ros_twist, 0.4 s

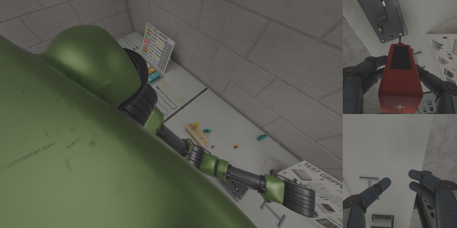R 251 -690 179, 0 0 -100, -99 -17 0, 30, tips 0 -24 146, 12 23 146, -12 23 146. L 354 -344 243, -8 -19 -98, 89 -45 1, 36, tips 0 27 144, 12 -27 146, -12 -26 146. Base. Camera 74 41 889, 29 33 -90, 75 -66 0

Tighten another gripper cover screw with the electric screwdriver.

right_twist: {linear: {x: 0.000, y: 0.000, z: 0.000}, angular: {x: 0.00, y: 0.00, z: 0.00}}
right_gripper: {position: 0.030}
right_thumb: {thumb_x: 0.000, thumb_y: 0.000, thumb_z: 0.000}
right_index: {index_x: 0.000, index_y: 0.000, index_z: 0.000}
right_middle: {middle_x: 0.000, middle_y: 0.000, middle_z: 0.000}
left_twist: {linear: {x: 0.000, y: -0.001, z: -0.002}, angular: {x: 0.00, y: 0.00, z: 0.00}}
left_gripper: {position: 0.021}
left_thumb: {thumb_x: 0.000, thumb_y: 0.000, thumb_z: 0.000}
left_index: {index_x: 0.000, index_y: 0.000, index_z: 0.000}
left_middle: {middle_x: 0.000, middle_y: 0.000, middle_z: 0.000}
cmd_vel: {linear: {x: 0.000, y: 0.000}, angular: {z: 0.000}}
